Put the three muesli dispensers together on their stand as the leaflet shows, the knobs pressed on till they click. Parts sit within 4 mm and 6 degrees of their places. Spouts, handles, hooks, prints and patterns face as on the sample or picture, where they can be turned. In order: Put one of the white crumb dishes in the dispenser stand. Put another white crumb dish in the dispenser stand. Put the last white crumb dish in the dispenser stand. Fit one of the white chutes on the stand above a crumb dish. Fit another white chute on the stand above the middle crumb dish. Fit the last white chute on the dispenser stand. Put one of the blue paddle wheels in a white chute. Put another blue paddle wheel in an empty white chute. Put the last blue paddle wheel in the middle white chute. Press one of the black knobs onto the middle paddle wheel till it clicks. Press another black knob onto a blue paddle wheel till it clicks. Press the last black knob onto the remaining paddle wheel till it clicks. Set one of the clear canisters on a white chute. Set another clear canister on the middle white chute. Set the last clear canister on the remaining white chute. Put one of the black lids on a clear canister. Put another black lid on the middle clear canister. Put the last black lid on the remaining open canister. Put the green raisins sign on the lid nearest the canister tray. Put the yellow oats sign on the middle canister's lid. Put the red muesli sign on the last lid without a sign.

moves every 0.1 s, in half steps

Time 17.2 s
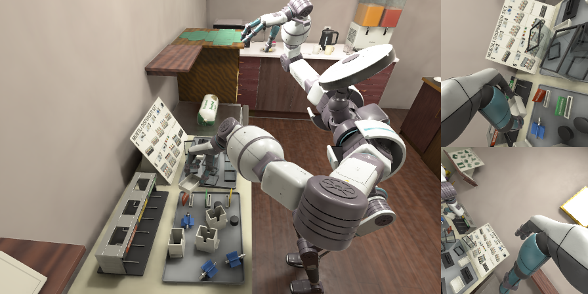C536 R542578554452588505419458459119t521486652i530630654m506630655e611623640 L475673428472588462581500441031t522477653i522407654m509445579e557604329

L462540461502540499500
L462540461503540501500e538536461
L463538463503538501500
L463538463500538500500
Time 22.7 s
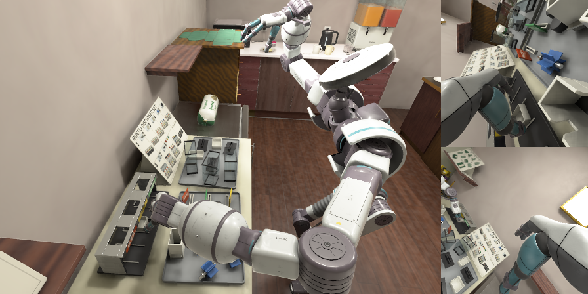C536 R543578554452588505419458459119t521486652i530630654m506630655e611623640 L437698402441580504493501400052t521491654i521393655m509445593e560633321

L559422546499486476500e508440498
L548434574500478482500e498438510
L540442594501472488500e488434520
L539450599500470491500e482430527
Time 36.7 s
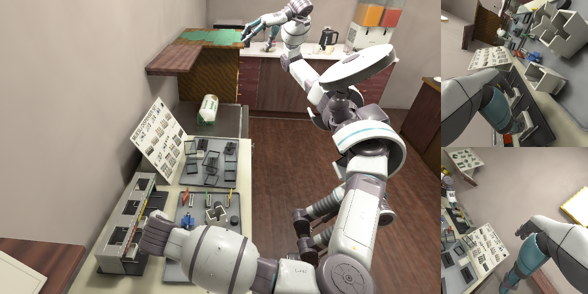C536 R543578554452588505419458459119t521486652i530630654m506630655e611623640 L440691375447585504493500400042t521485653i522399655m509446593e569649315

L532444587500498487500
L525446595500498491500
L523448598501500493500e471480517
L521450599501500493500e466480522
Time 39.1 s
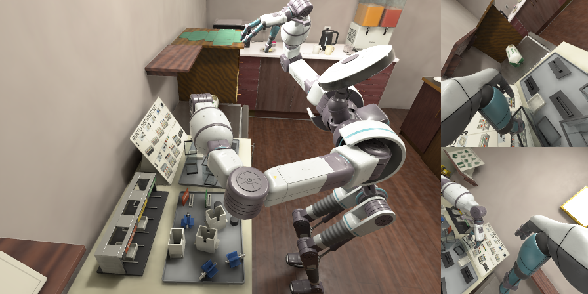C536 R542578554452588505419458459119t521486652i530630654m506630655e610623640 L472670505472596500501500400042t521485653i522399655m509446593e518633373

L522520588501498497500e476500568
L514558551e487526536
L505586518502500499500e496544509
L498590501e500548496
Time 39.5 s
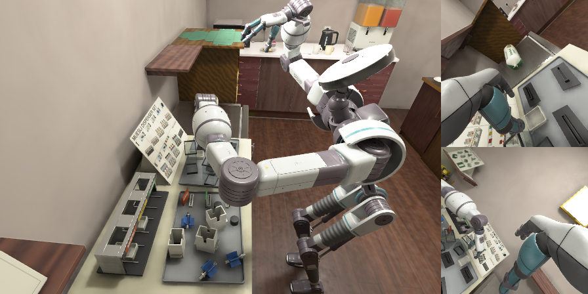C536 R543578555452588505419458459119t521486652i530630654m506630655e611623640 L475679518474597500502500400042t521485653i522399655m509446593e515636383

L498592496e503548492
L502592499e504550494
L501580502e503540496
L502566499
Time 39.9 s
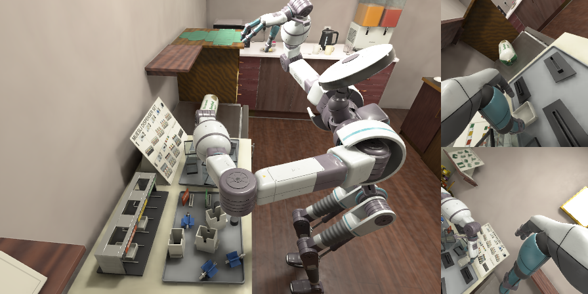C536 R542578554452588505419458459119t521486652i530630654m506630655e611623640 L475698518474597501501501400042t521485653i522399655m509446593e515645382

L499542498
L499518498
hold
hold
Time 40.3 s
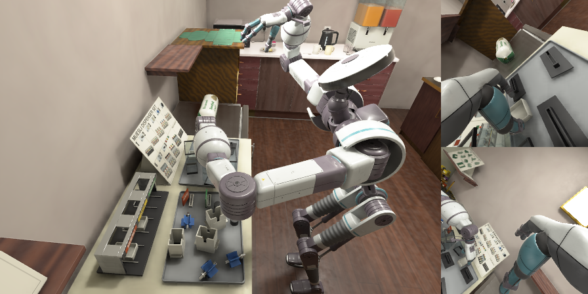C536 R542578554452588505419458459119t521486652i530630654m506630655e610623640 L475703518474597501501501400042t521485653i522399655m509446593e515648382

hold
hold
hold
hold
L497514499
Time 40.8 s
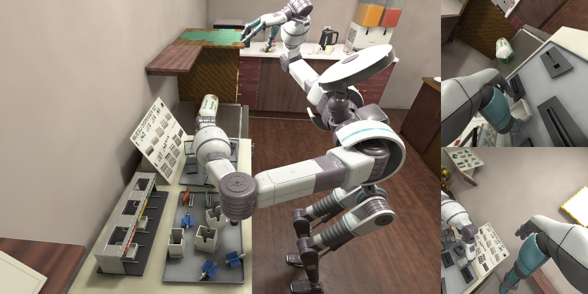C536 R542578554452588505419458459119t521486652i530630654m506630655e610623640 L474703518474597501501501400042t521485653i522399655m509446593e515648382

L496528500498498501500
L496536502
L496530502
L500520500
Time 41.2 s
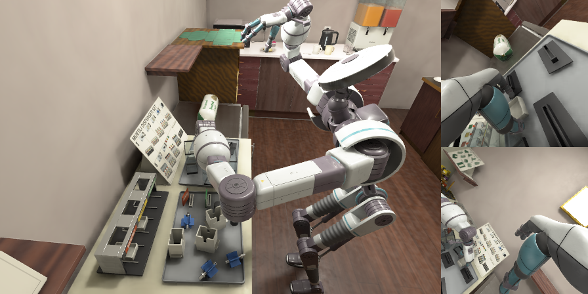C536 R542578554452588505419458459119t521486652i530630654m506630655e610623640 L474710518474596500502500400042t521485653i522399655m509446593e515652383

hold
L502502499
Li500501500
Lt500499500
Lt500495500i500505500
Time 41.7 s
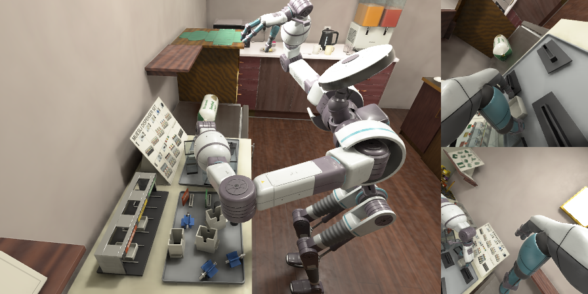C536 R542578554452588505419458459119t521486652i530630654m506630655e610623640 L474710518473596500502501400042t521485653i521399655m509446593e516652383

Li500508500
Li500505500
Lt500496500i500505500
Lt500496500i500501500
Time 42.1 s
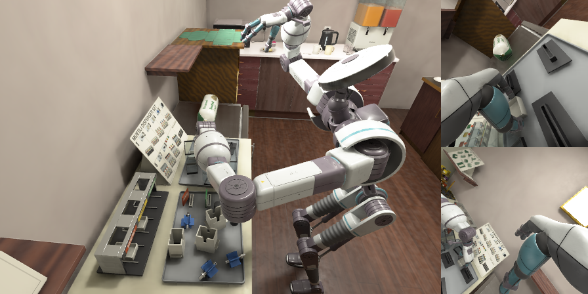C536 R542578554452588505419458459119t521486652i530630654m506630655e610623640 L474710518474596500502500400034t521480654i521405655m509446593e516652383

Lt500501500
Lt500493499i501509499m500500499
Lt501484497i502518497m500501496
Lt502476495i504524495
Li503523495m500500496
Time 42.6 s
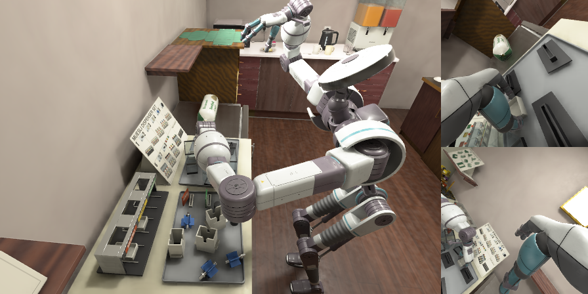C536 R542578554452588505419458459119t521486652i530630654m506630655e610623640 L474710518474596500502500400030t521478653i522407655m509446589e516652383

Lt502476495i504525494m500500496
Lm500500496
Li504525495m500500496
Lm500500496
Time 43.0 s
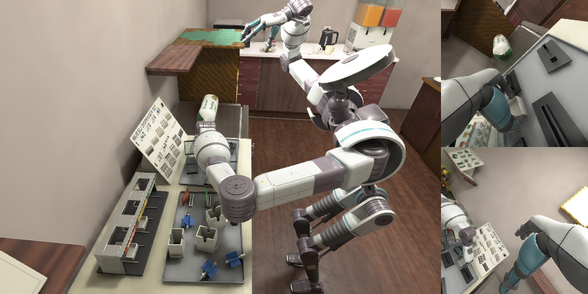C536 R542578554452588505419458459119t521486652i530630654m506630655e610623640 L474710518474596500502500400030t521478653i522408655m509446584e516652383

L500496500
L500478500m500500496
L500456500t502477496i503524495m500499497
L500432500t502478496i503523495e497460499
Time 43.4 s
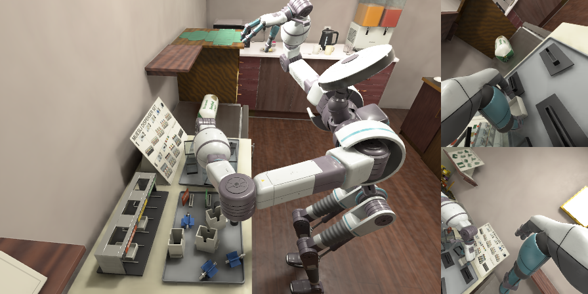C536 R542578554452588505419458459119t521486652i530630654m506630655e610623640 L474704518473596500502500400031t521478653i522408655m509446580e515650383

L500418500t502479496i502522495m500498498e496450502
L498408501t502480496i502521496e496448502
L500410500i502520496e497454504
L500408500e498452505
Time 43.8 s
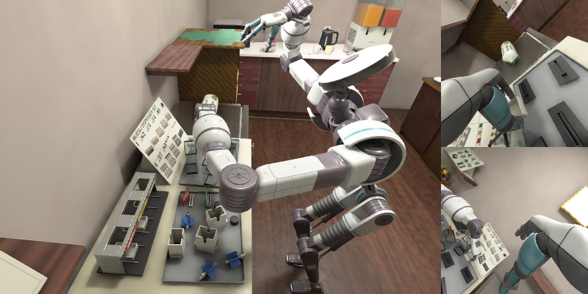C536 R542578554452588505419458459119t521486652i530630654m506630655e611623640 L474686518473596500502500400032t522478653i522408655m509444578e515640383

L498406496t501481497e501450502
L499412480499502498500e505456488
L500422455
L500448424500502500500
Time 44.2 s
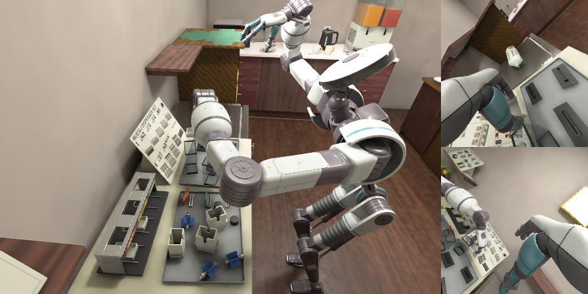C536 R542578554452588505419458459119t521486652i530630654m506630655e611623640 L474668512474597500501500400032t522478653i522408655m509444578e516631380

L496474399500502500500
L494492386e537508410
L496498386499502498500e542508410
L499500386499504498500e548508409
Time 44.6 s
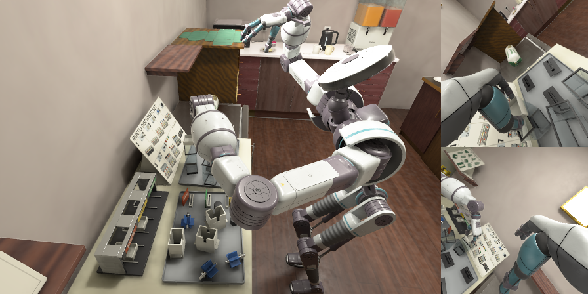C536 R542578554452588505419458459119t521486652i530630654m506630655e611623640 L473666489474596500500500400032t522478653i522408655m509444578e524633362

L498500389e552512411
L494504389500502500500e552516420
L489514389499502498500e551518427
L478524394499504498500e548522436
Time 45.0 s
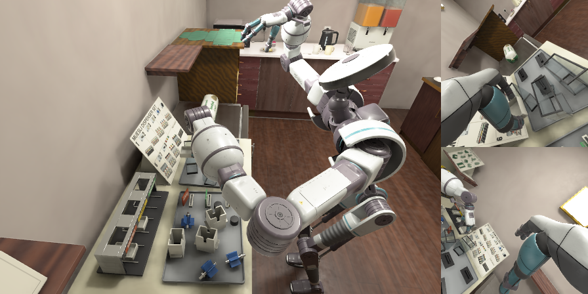C536 R542578554452588505419458459119t521486652i530630654m506630655e611623640 L472668466474596501497501400032t522478653i522408655m509444578e535635345

L470538401e543526447
L458550412499502498500e534528461
L450560422500502500500e523528475
L444572434e513532487
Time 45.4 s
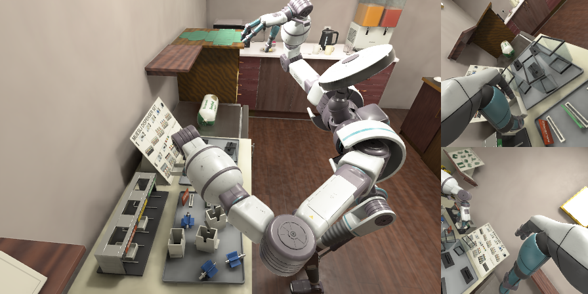C536 R542578554452588505419458459119t521486652i530630654m506630655e611623640 L463679448474597502495501400032t522478653i522408655m509444578e542641336

L441574440500502500500e508534494
L439574446500502500500e503532501
L440576447498502501500e498532505
L439572454498502501500e491532513
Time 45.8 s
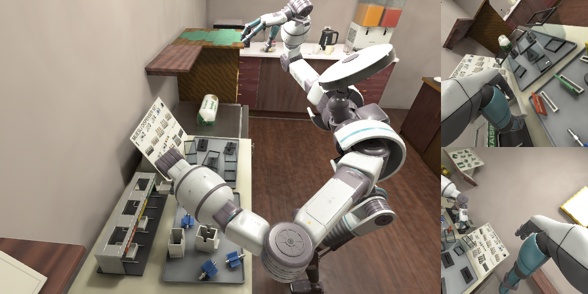C536 R542578554452588505419458459119t521486652i530630654m506630655e611623640 L451695436474597502494501400032t522478653i522408655m509444578e543648336

L441568463e487530518
L449552479e484522521
L461538493e482516522
L479516502e488508515
